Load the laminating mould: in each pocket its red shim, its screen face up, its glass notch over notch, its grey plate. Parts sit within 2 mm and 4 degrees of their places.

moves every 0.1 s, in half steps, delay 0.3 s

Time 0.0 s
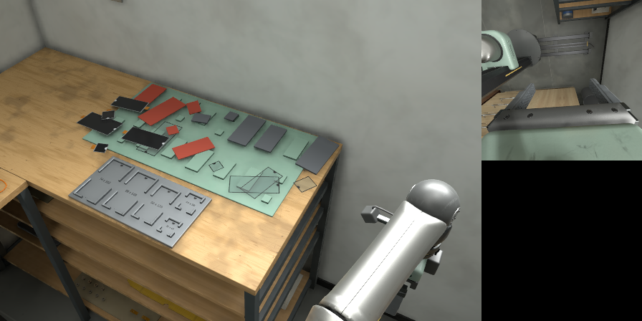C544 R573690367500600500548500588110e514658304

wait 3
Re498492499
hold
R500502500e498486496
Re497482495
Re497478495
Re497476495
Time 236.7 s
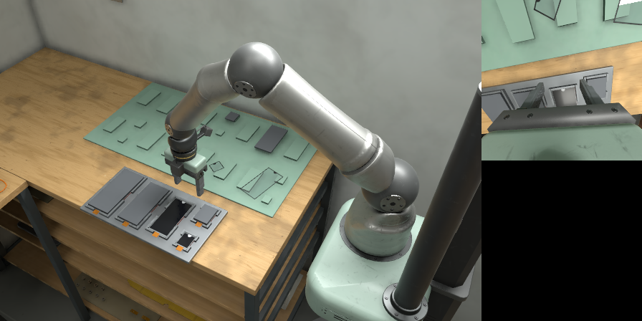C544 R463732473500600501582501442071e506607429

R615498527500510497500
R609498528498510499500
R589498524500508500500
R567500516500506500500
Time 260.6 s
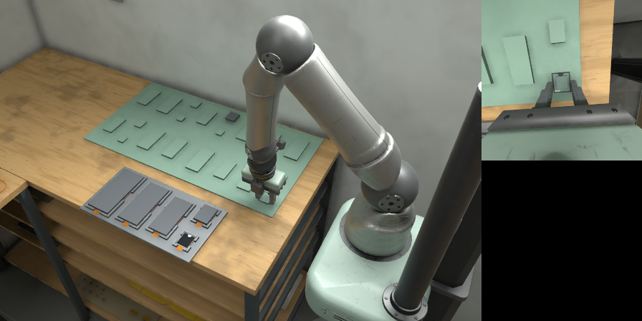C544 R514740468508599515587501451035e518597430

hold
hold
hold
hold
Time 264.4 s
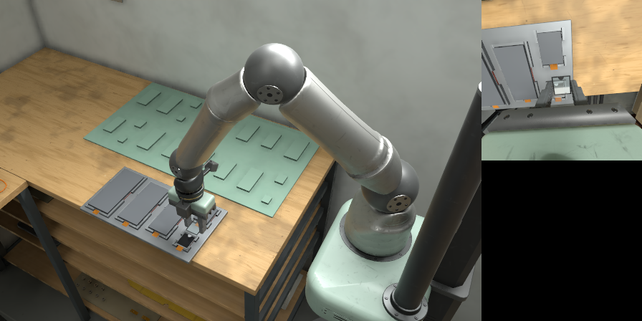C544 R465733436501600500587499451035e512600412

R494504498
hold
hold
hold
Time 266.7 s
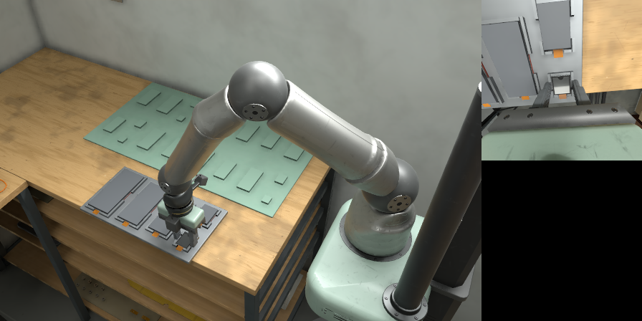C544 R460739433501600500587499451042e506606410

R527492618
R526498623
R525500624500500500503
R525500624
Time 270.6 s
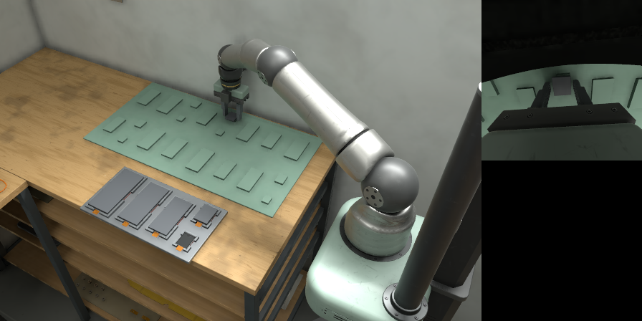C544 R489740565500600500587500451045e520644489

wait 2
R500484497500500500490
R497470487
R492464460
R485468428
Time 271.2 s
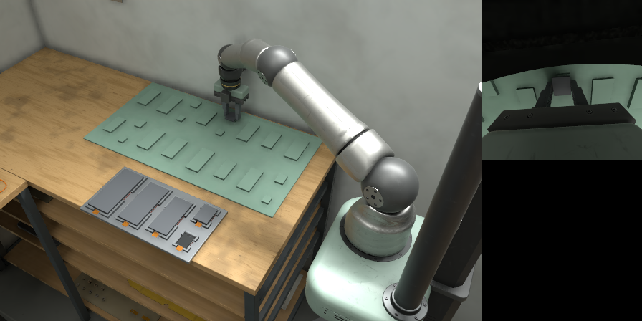C544 R489740565500600500587500451035e520644489

R479480403
R477494390
R475500386
R476500384e479448428
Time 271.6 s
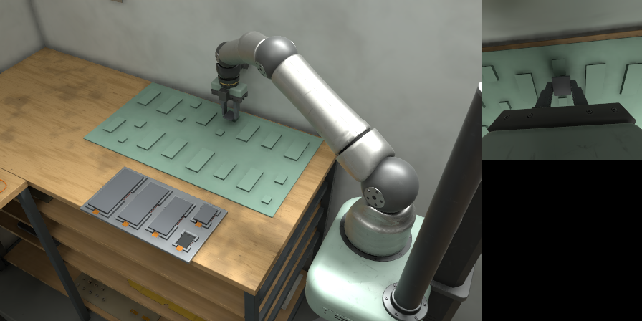C544 R486733553500600500587500451035e517628478

R476498384e482454428
R476498387e486460432
R476500387
R476500387
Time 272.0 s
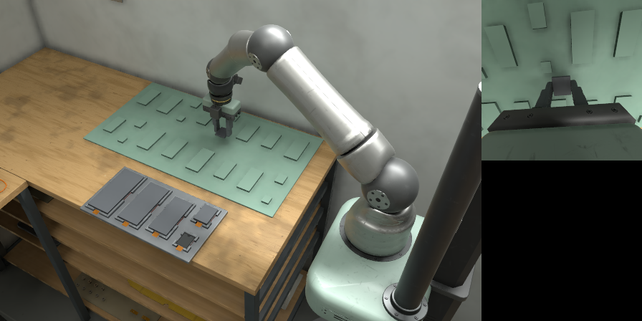C544 R481733531500600500587500451035e513619466

R475500386
R475500386
R476500387
R476500387
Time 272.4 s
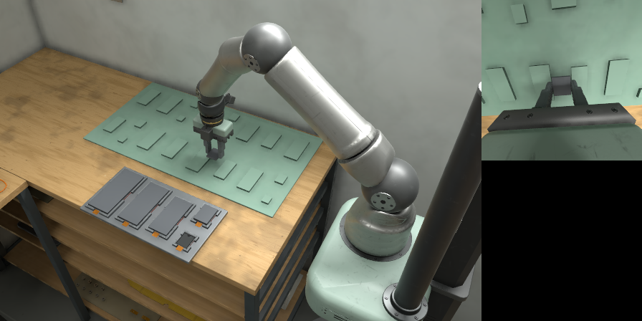C544 R476732505500600500587500451035e511610451

R476500384
R476500387
R476500387
R475500386
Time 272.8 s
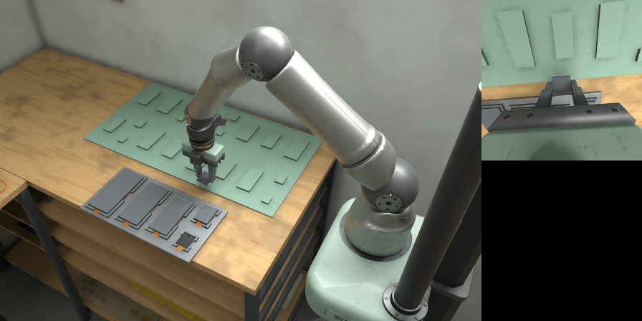C544 R470732480500600500587500451035e510605436

R476500387
R477500393
R482506415
R487512440
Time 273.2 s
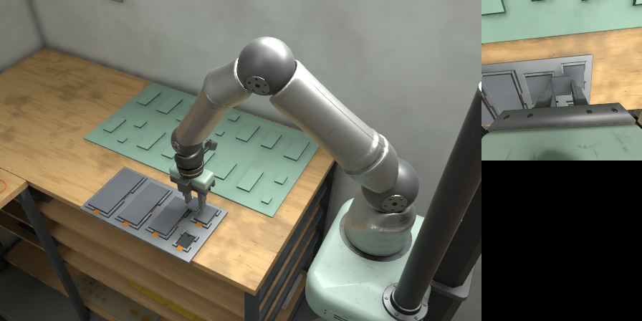C544 R465732454500600500587500451035e510603421

R494512466
R497508485
R499504494
hold
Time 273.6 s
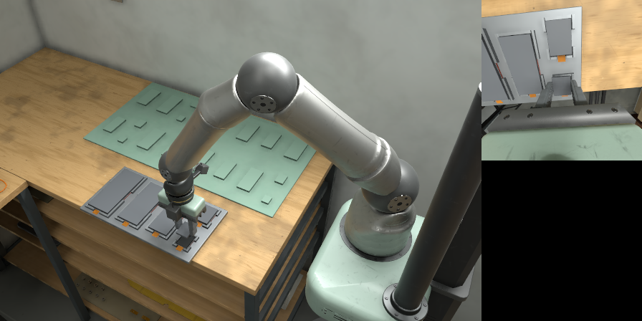C544 R461734435501600500587500451035e509603409

R500500500
hold
hold
R500512500
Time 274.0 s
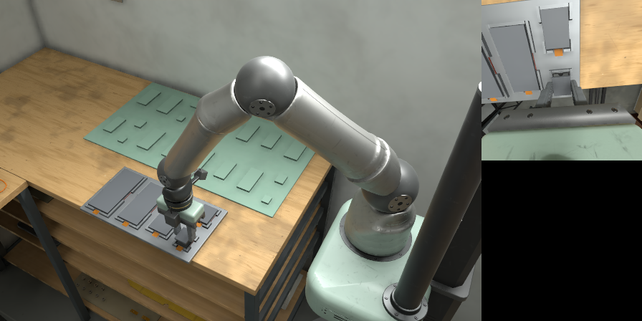C544 R460735433500600500587500451035e509604408

R499524502500498500500
R499522502
R500514500
hold
R500502500500500500510
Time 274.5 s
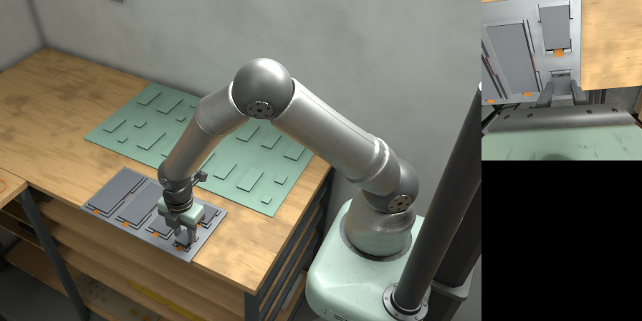C544 R460738433501600500587500451035e507605409

R500502500500500500507
hold
hold
hold
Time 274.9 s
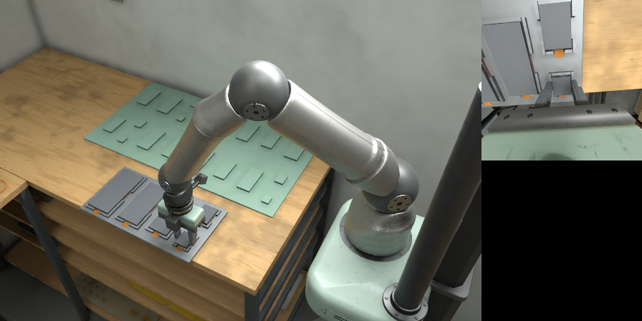C544 R460739433500600500587500452045e506606409

hold
R499484502
R491468508500500500517
R465464530
R441470553500500500517
R439482558
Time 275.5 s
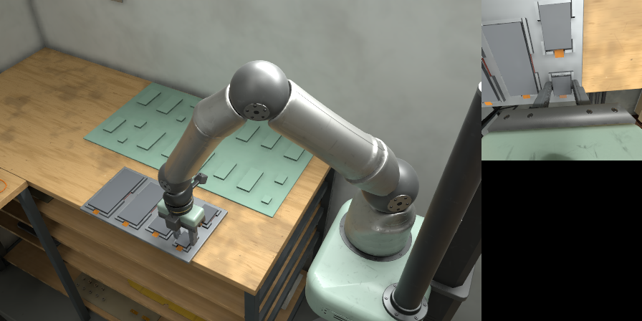C544 R460738433500600500587500451042e507606409

R448490548500502500504
R466496529
R483498514
R495498506
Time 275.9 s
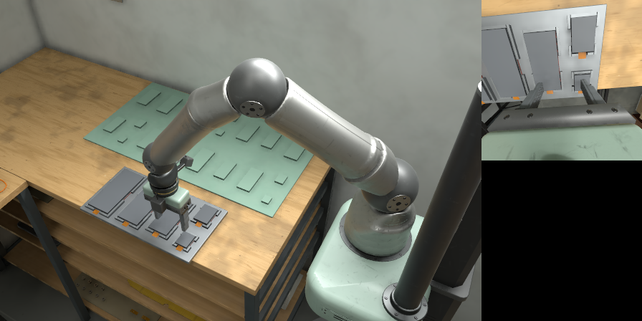C544 R450731443500600500587500452075e505607413

R497500503
hold
hold
R500522500
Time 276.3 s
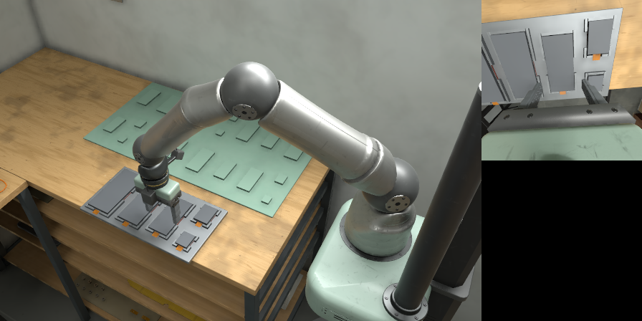C544 R445731447500600500587500451079e502610415

R500540500
R498542499
R498532499
R500522500
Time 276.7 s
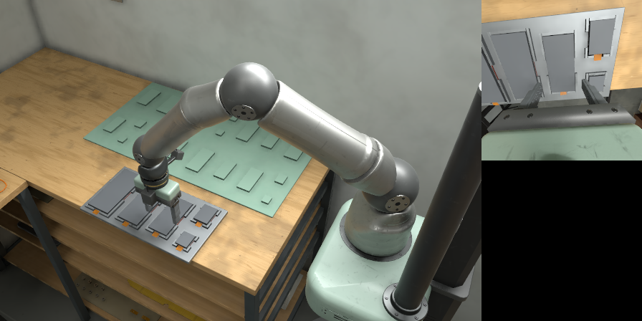C544 R445733447500600500587500451079e501611415

R499512502
R500506500
hold
hold
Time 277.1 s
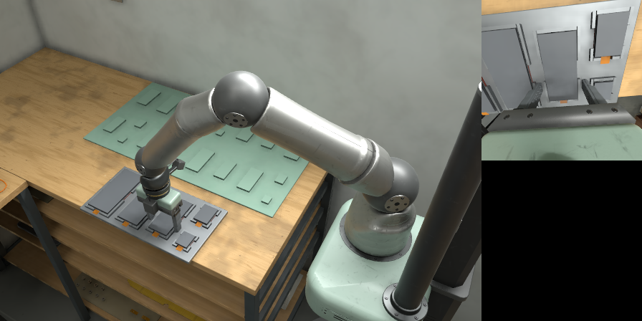C544 R444740447500600500587500451079e498616416

R500500500499500502485
hold
hold
hold
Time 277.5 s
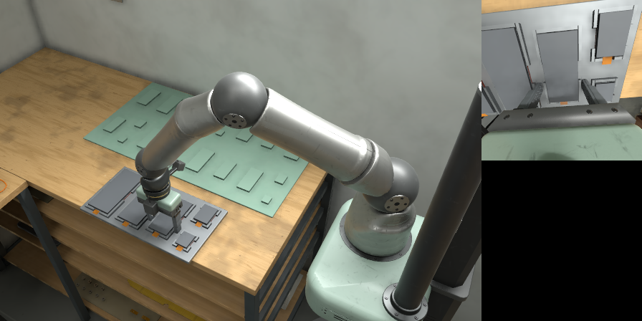C544 R444741447500600500587500451079e498616416

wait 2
R493500505500498500500
R489500507500496500500
R487500510
R483500514
R472498524
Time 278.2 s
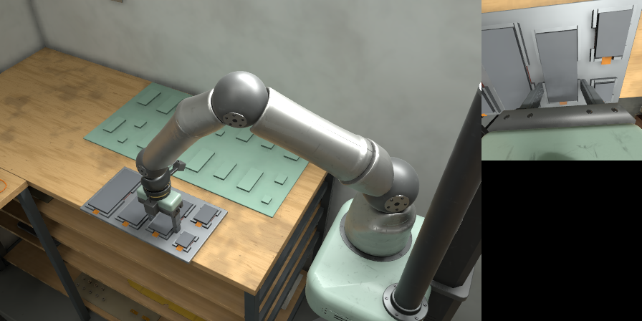C544 R445741447500600500587500451073e498616417

R467498530
R464500538
R460500542
R460500542
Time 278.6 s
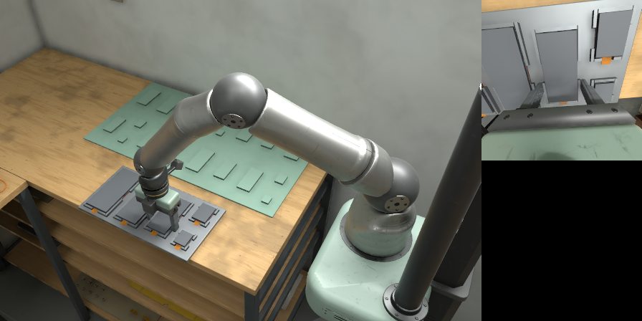C544 R443741448501600499587499451073e497617418

R465500539
R476500529
R482500522
R493500512502502501500
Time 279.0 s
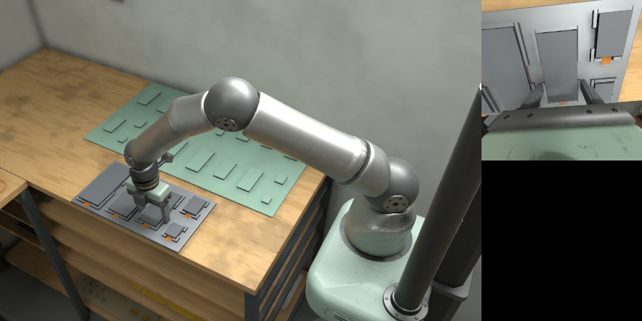C544 R436741455501600499588499452073e494623422

R498500509502504501510
R499500507502504501506
R499500507
hold
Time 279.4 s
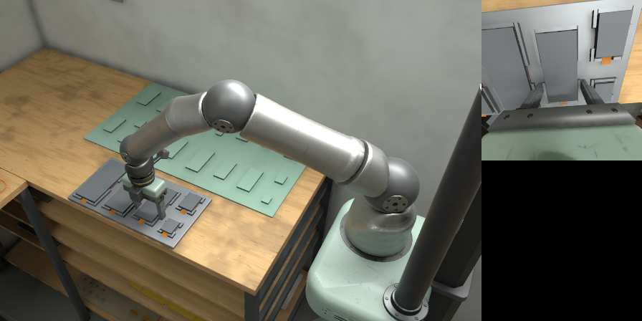C544 R433741458501600499588499452073e493625423

hold
hold
R500480500
R500460500500500500506
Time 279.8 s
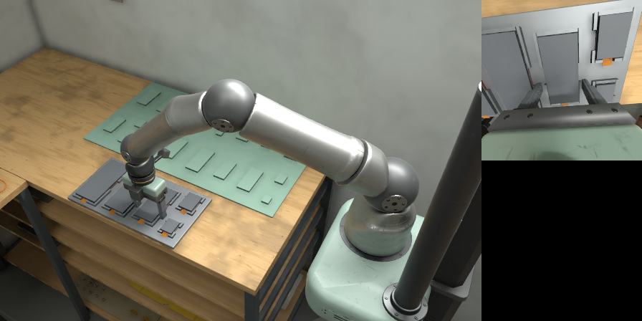C544 R433741459500600500587500451079e493625424

R500446503
R499438507500500500522
R498420512
R496406515500500500507
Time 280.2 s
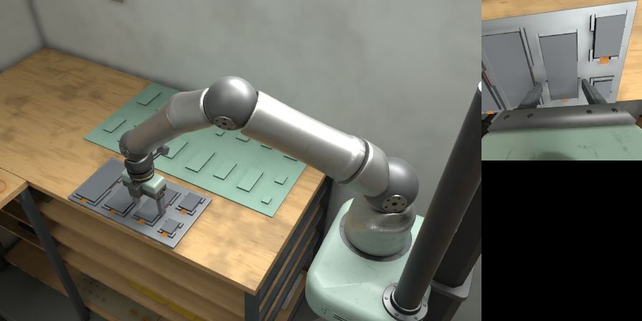C544 R433737459500600500587500451079e494622423

R496418515
R498442512
R499466507
R500482503
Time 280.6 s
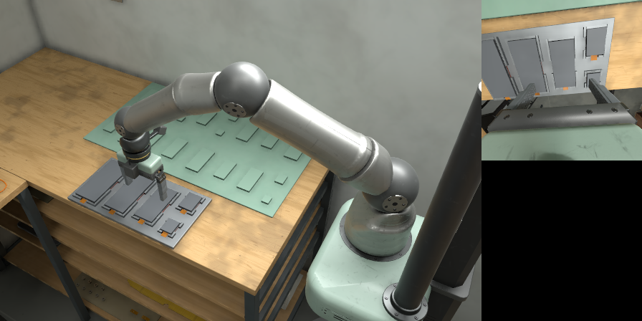C544 R433719461500600500587500451108e500614423

hold
R498498499
hold
hold
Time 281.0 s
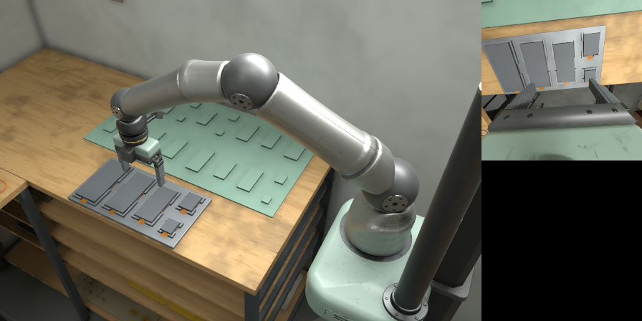C544 R432710463500600500587500451108e502610423

hold
hold
hold
hold
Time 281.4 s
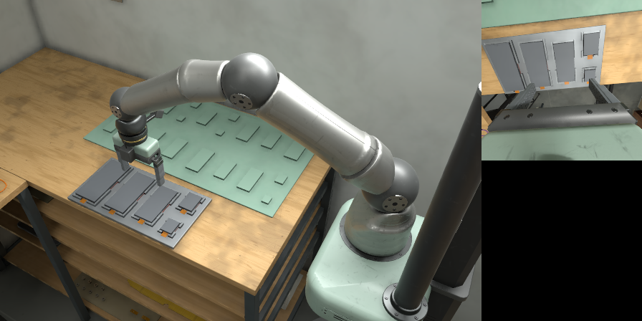C544 R432710463500600500587500451108e502610423

hold
hold
hold
hold
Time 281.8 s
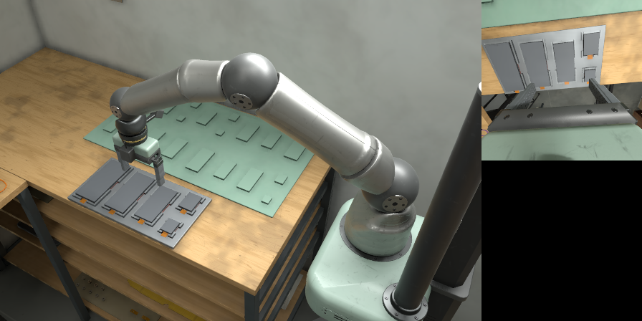C544 R432710463500600500587500451108e502610423

hold
hold
hold
hold
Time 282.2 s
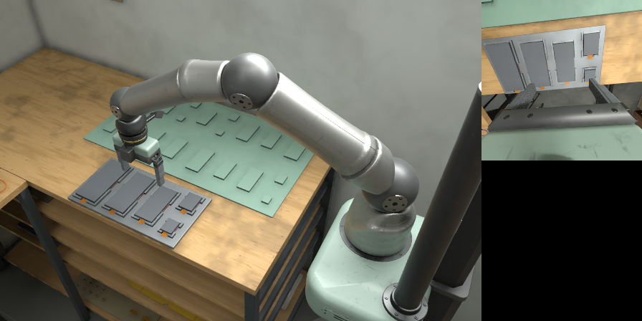C544 R432710463500600500587500451108e502610423

done
